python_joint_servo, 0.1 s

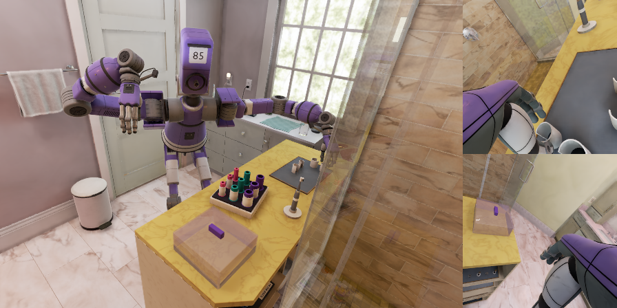R joints 158 67 -65 125 95 -110 63, 419 -251 289, 0 0 -100, 99 -14 0, 96, tips 15 -12 123, 21 106 124, 4 106 125, -13 107 122. L joints 110 99 -72 74 115 -59 -38, 438 622 55, 0 0 -100, -99 13 0, 38, tips 15 -20 124, 24 -73 125, 7 -74 125, -10 -40 66. Torso joints 218. Base. Camera 1283 -199 621, -83 31 -47, 30 95 8
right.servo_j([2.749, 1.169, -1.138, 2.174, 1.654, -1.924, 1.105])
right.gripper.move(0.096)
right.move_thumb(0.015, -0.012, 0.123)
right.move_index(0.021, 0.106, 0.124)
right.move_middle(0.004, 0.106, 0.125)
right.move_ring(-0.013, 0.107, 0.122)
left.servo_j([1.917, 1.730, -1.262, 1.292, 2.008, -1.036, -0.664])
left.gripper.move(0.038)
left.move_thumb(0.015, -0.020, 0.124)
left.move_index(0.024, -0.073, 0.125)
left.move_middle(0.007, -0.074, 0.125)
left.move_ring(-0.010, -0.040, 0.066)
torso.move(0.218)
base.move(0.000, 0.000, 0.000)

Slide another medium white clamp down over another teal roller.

left.servo_j([1.904, 1.730, -1.288, 1.293, 2.030, -1.001, -0.681])
left.gripper.move(0.021)
left.move_thumb(0.015, -0.027, 0.124)
left.move_index(0.024, -0.067, 0.125)
left.move_middle(0.006, -0.068, 0.125)
left.move_ring(-0.010, -0.040, 0.067)
